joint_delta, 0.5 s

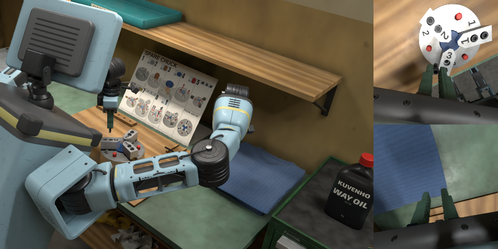R joints 139 43 -96 73 -80 100 -59, 600 -337 162, 0 -1 -100, -100 3 0, 22. L joints 140 22 -87 108 109 -94 46, 418 43 159, 0 0 -100, -67 -74 0, 12. Torso joints 353. Base. Camera -377 -901 893, 69 52 -50, 65 -75 11

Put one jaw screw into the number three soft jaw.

R499500500500500499500500 L502468509501509506530488 B500500500
